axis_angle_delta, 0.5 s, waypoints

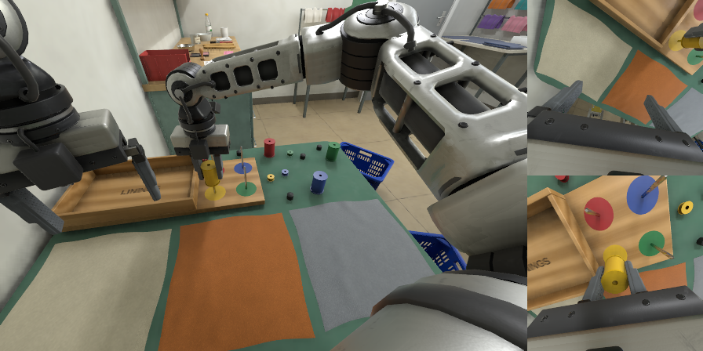R 497 -95 86, 0 0 -100, -42 -91 0, 35. L 370 70 195, 0 0 -100, 0 -100 0, 110. Base. Head -28 42. Camera 114 -39 410, 66 -35 -67, -47 -88 0

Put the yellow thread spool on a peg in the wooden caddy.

right position: 0.0 0.0 -1.3; rotation: 0.41 0.66 -0.63 0.3; gripper: 2.5
left position: 0.0 0.1 0.0; rotation: 0.04 0.86 -0.51 0.2
base: 0.0 0.0 0.0
head: 0.2 0.1
